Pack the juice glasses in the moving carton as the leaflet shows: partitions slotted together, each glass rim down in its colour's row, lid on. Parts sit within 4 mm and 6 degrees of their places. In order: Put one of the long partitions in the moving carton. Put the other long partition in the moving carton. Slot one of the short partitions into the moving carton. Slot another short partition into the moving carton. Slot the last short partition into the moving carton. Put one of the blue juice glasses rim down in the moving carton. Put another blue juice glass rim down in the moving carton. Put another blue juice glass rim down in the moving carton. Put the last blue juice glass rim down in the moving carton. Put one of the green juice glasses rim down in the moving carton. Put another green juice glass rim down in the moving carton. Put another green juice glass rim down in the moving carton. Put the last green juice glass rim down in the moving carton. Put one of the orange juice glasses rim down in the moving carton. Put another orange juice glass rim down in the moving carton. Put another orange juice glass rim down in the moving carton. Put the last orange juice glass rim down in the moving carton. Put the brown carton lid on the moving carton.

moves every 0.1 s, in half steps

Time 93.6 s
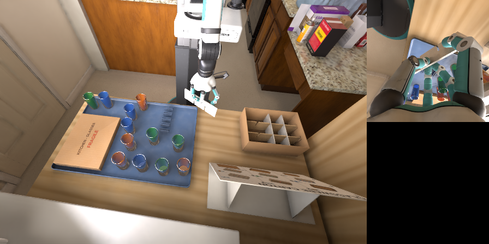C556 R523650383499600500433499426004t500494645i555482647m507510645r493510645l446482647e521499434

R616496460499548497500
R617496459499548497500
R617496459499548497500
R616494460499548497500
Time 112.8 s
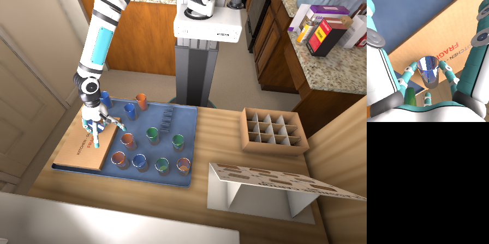C556 R400673358485597483401487509158t500382627i611464629m522528654r431595629l466491653e461542422

Rm501504499l497496499
Rm502504499l496498499
Rm502504499l496499499
Rm503503499l496499499
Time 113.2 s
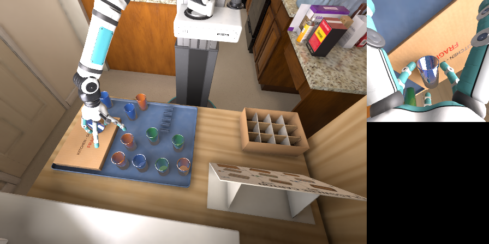C556 R400673358485597483401487509158t500382627i611464629m523532653r431595629l463488653e460542422

Rm503503499l496499499
Rm503503499l496499499
Rm502504499l496499499
Rm502504499l496499499
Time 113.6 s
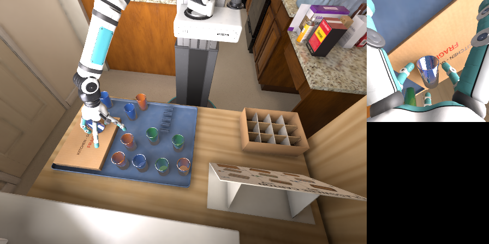C556 R400673358485597483401487509158t500382627i611464629m527536651r431595629l458486651e460542422

hold
Rm501501499l499499499
R499498504m500499499l501500499
R483500515500494500500m499499499
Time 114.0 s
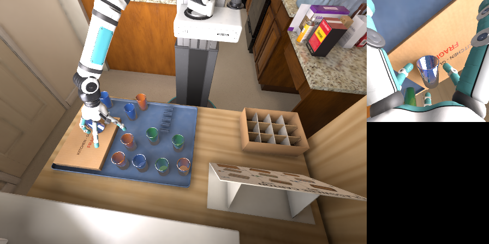C556 R399673358485597483401487509158t500382627i611464629m528538650r431595629l456486650e460542422

R462502527500490500500m499498499l502501499
R449504536500486500500m499498499l502501499
R445504538500484500500m499498499l502501499
R454502532500488500500m499499499l502500499
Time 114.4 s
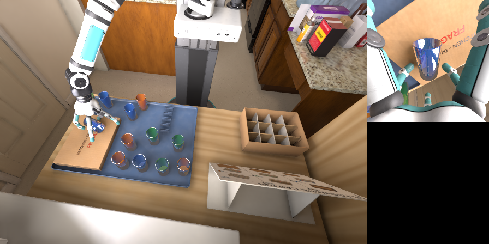C556 R389674364487597482401487499158t500382627i611464629m526536649r431595629l458487649e455545426

R467500524500492500500m499499499l502500499
R484500513m499499499l502500499
R497498505500498500500m498498498l502501498
hold
hold
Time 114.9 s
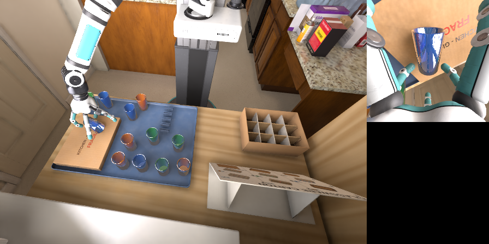C556 R385675367488598481401487495158t500382627i611464629m524533647r431595629l461487647e452547428

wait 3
Rm498497501l504501501
hold
Rm498497501l504501501
Rm498496501l504501501
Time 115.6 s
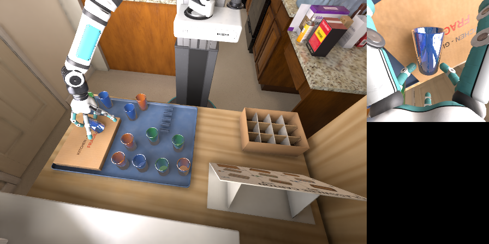C556 R385675367488598481401487495158t500382627i611464629m522530648r431595629l465489647e452547428

Rm497496501l504501501
Rl504501501
Rm497497501l504502501
Rm497497501l504502501
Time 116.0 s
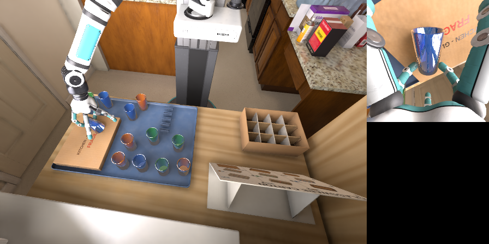C556 R385675367488598481401487495158t500382627i611464629m520527649r431595629l469490649e452547428

Rm497497501l504502501
Rm497497501l504502501
hold
Rl504502501
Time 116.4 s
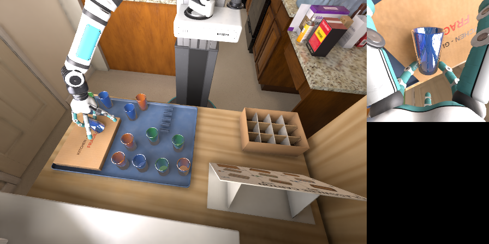C556 R385675367488597481401487495158t500382627i611464629m519526651r431595629l471490651e452547428

Rm497497500
R502496501
R502494501l505503500
R506486499504500498500
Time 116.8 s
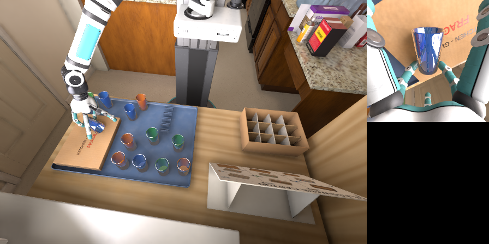C556 R385675367488598481401487495158t500382627i611464629m519526652r431595629l471490652e452547428

R509476494508498496500
R512468489514498493500
R516464487521500487500
R521460483521500487500
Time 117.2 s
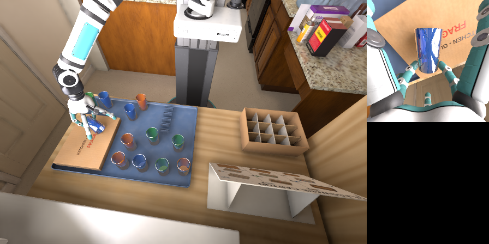C556 R387669365495599491400494494158t500382627i611464629m520526652r431595629l472491653e454548426

R527460482518500488500
R532466481
R536472479504500498500
R542476478499500497500
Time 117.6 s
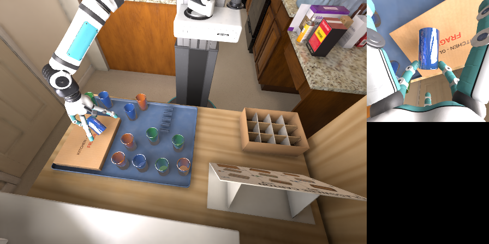C556 R393662361500600500400500494158t500382627i611464629m519526652r431595629l472491653e457548423

R543482476498500496500
R542490478498500496500
R542496478498500496500
R539502478496500495500
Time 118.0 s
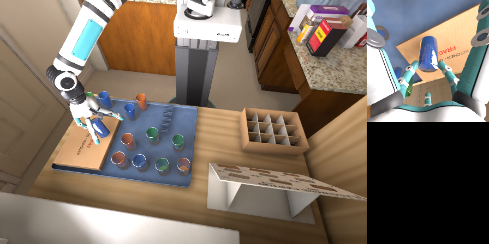C556 R402660355502600498400502494158t500382627i611464629m519526652r431595629l472491653e461544421

R532504481
R521502490499500497500
R511498495
R503488499
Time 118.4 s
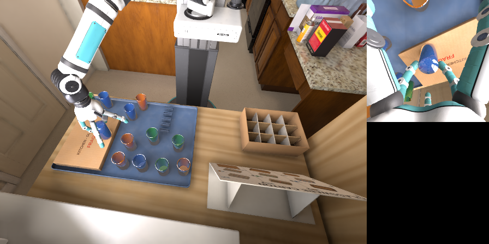C556 R407661352505600497400504494158t500382627i611464629m520526652r431595629l472491653e462544419

R502476501
R501454503
R505438503
R516424501
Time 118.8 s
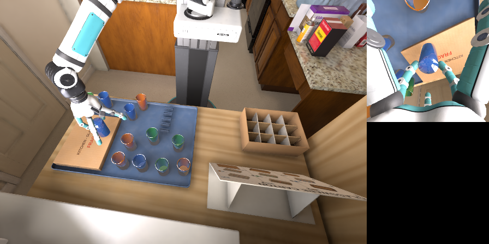C556 R407654352505600497400504494158t500382627i611464629m520526652r431595629l472491653e464539421

R536424500500502500500
R573446496500506500500
R605472494500510500500
R621488493502510501500
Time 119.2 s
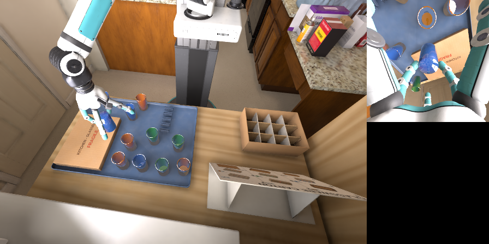C556 R422641351504600497400504498158t500382627i611464629m520526652r431595629l472491653e472525423

R624494492502510501500
R625498493501510498500
R624500495501510498500
R624500495501510498500
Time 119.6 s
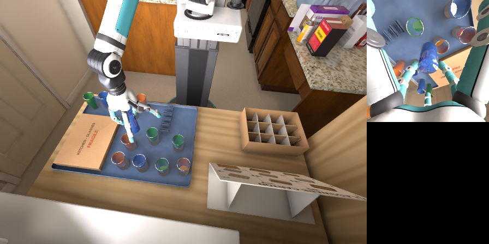C556 R448641349503600497400503506158t500382627i611464629m520526652r431595629l472491653e485516422

R614498495500510500500
R572496498500506500500
hold
R499498502
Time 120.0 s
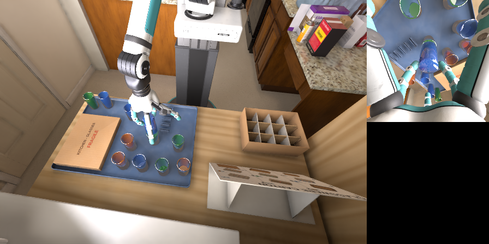C556 R465641349503600497401503510158t500382627i611464629m520526652r431595629l472491653e493513422

hold
hold
hold
R552498499500504500500
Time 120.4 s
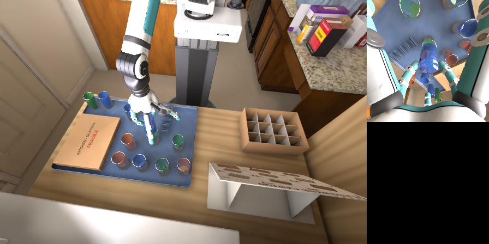C556 R464641349503600498401504510158t500382627i611464629m520526652r431595629l472491653e493513422

R605500494500508500500
R628500493502510501500
R625498493502512501500
R623498494500512500500
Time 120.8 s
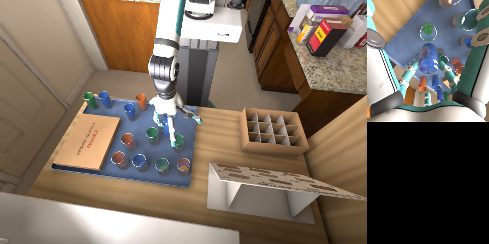C556 R489642347502600498402502518158t500382627i611464629m520526652r431595629l472491653e504510421

R622498495500510500500
R622498495500510500500
R623498494501510498500
R623498494501510498500
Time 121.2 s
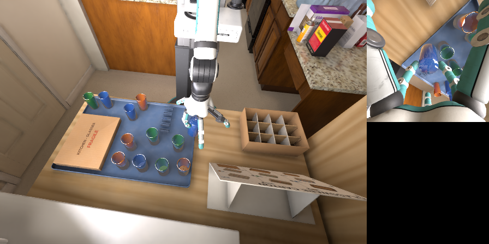C556 R516642345501600499403502525158t500382627i611464629m520526652r431595629l472491653e517509421

R623500494500510500500
R622500495500510500500
R620498494501510498500
R620498494501510498500
